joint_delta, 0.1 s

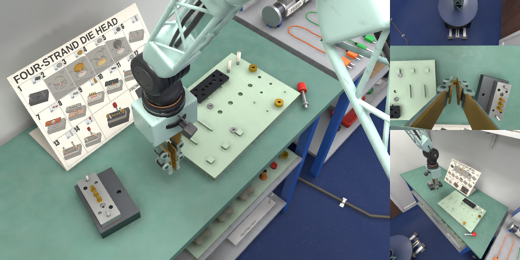R joints 1 40 110 -2 30 8, 755 -22 118, 0 -2 -100, 13 99 -2, 8. Torso joints 148. Camera 294 377 1041, 42 -44 -79, -72 -69 0

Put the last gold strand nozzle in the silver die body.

R461504476520518521492
